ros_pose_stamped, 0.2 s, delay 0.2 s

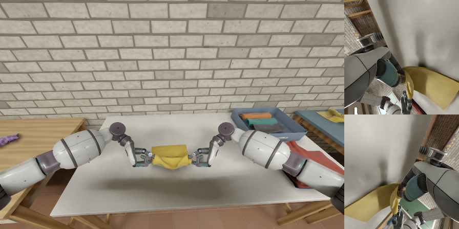R 571 -109 871, 9 94 -34, -89 -8 -45, 0, tips 19 48 153, 25 69 154, 9 55 84. L 570 110 873, 8 -94 -34, 89 -8 45, 0, tips 17 -47 153, 26 -65 155, 9 -55 84. Base. Head 0 38. Camera 175 0 1503, 79 0 -62, 0 -100 0
right_pose: {position: {x: 0.5713, y: -0.1088, z: 0.8714}, orientation: {x: -0.683, y: 0.451, z: 0.271, w: 0.507}}
right_gripper: {position: 0.0000}
right_thumb: {thumb_x: 0.0190, thumb_y: 0.0475, thumb_z: 0.1526}
right_index: {index_x: 0.0247, index_y: 0.0693, index_z: 0.1542}
right_middle: {middle_x: 0.0086, middle_y: 0.0551, middle_z: 0.0841}
left_pose: {position: {x: 0.5700, y: 0.1103, z: 0.8727}, orientation: {x: 0.683, y: 0.449, z: -0.274, w: 0.507}}
left_gripper: {position: 0.0000}
left_thumb: {thumb_x: 0.0172, thumb_y: -0.0471, thumb_z: 0.1528}
left_index: {index_x: 0.0255, index_y: -0.0652, index_z: 0.1548}
left_middle: {middle_x: 0.0085, middle_y: -0.0546, middle_z: 0.0841}
base: {forward: 0.0000, left: 0.0000, turn_left: 0.000}
head: {pan: -0.001, tilt: 0.663}

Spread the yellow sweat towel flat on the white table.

right_pose: {position: {x: 0.5471, y: -0.1087, z: 0.8442}, orientation: {x: -0.693, y: 0.460, z: 0.263, w: 0.489}}
right_thumb: {thumb_x: 0.0214, thumb_y: 0.0504, thumb_z: 0.1515}
right_index: {index_x: 0.0248, index_y: 0.0677, index_z: 0.1537}
right_middle: {middle_x: 0.0087, middle_y: 0.0551, middle_z: 0.0842}
left_pose: {position: {x: 0.5455, y: 0.1108, z: 0.8446}, orientation: {x: 0.693, y: 0.458, z: -0.266, w: 0.489}}
left_thumb: {thumb_x: 0.0218, thumb_y: -0.0516, thumb_z: 0.1520}
left_index: {index_x: 0.0258, index_y: -0.0624, index_z: 0.1539}
left_middle: {middle_x: 0.0085, middle_y: -0.0546, middle_z: 0.0833}
